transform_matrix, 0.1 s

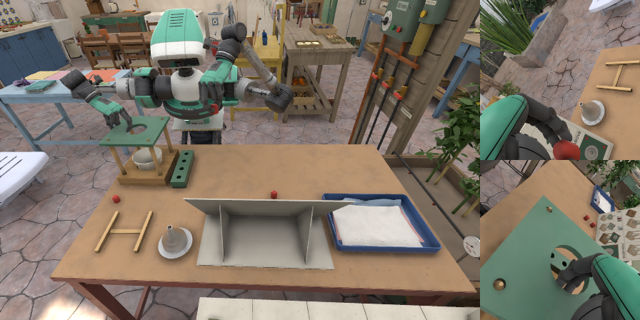R 369 -238 227, 6 -2 -100, 10 99 -2, 58, tips 15 9 124, 23 81 125, 6 82 125, -10 42 56, -22 41 51. L 505 178 376, 13 3 -99, -79 61 -8, 17, tips 16 -29 124, 24 -60 125, 7 -62 125, -10 -43 56, -22 -42 51. Base. Camera 1163 283 696, -77 -3 -63, -2 100 -3
right matrix: -0.992 0.105 0.064 0.369 0.103 0.994 -0.023 -0.238 -0.066 -0.016 -0.998 0.227; gripper: 0.058; thumb: 0.015 0.009 0.124; index: 0.023 0.081 0.125; middle: 0.006 0.082 0.125; ring: -0.010 0.042 0.056; little: -0.022 0.041 0.051
left matrix: -0.601 -0.788 0.131 0.505 -0.792 0.609 0.031 0.178 -0.104 -0.085 -0.991 0.376; gripper: 0.017; thumb: 0.016 -0.029 0.124; index: 0.024 -0.060 0.125; middle: 0.007 -0.062 0.125; ring: -0.010 -0.043 0.056; little: -0.022 -0.042 0.051
base: 0.000 0.000 0.000

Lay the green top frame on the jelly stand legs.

right matrix: -0.992 0.104 0.065 0.369 0.103 0.995 -0.017 -0.237 -0.066 -0.010 -0.998 0.221; gripper: 0.043; thumb: 0.019 0.053 0.113; index: 0.022 0.058 0.121; middle: 0.006 0.060 0.119; ring: -0.010 0.042 0.057; little: -0.021 0.040 0.051
left matrix: -0.600 -0.789 0.131 0.505 -0.793 0.608 0.030 0.178 -0.103 -0.086 -0.991 0.376; gripper: 0.002; thumb: 0.017 -0.048 0.118; index: 0.022 -0.052 0.122; middle: 0.006 -0.051 0.121; ring: -0.010 -0.043 0.055
